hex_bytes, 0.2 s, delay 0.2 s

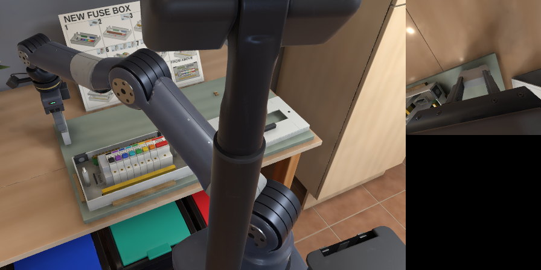R -382 723 790, 1 100 0, -37 1 93, 44. Camera 806, 2 70 72, 100 -3 0

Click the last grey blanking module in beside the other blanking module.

7785EF69F7FF7F67D1B15
